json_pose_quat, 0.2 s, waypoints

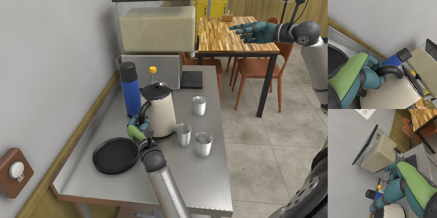R 530 -265 1269, 71 70 -6, 69 -71 -17, 72, tips 15 -12 123, 15 106 124, 6 44 74, -10 40 66, -21 39 60. L 657 90 1001, 54 -84 2, -84 -54 -1, 0, tips 16 -43 122, 21 -53 123, 6 -45 122, -10 -42 57, -21 -40 53. Camera 85 456 1515, 63 -51 -58, -66 -75 -5
{"right": {"position": [0.530, -0.265, 1.269], "rotation": [0.315, -0.693, -0.218, -0.611], "gripper": 0.072, "thumb": [0.015, -0.012, 0.123], "index": [0.015, 0.106, 0.124], "middle": [0.006, 0.044, 0.074], "ring": [-0.010, 0.040, 0.066], "little": [-0.021, 0.039, 0.060]}, "left": {"position": [0.657, 0.090, 1.001], "rotation": [0.337, 0.613, -0.340, 0.628], "gripper": 0.000, "thumb": [0.016, -0.043, 0.122], "index": [0.021, -0.053, 0.123], "middle": [0.006, -0.045, 0.122], "ring": [-0.010, -0.042, 0.057], "little": [-0.021, -0.040, 0.053]}}

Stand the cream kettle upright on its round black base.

{"right": {"index": [0.016, 0.106, 0.124], "little": [-0.022, 0.039, 0.059]}, "left": {"position": [0.657, 0.089, 1.042], "rotation": [0.349, 0.591, -0.328, 0.649], "thumb": [0.018, -0.074, 0.105], "index": [0.020, -0.038, 0.117], "middle": [0.005, -0.033, 0.115], "ring": [-0.010, -0.043, 0.055], "little": [-0.021, -0.041, 0.052]}}
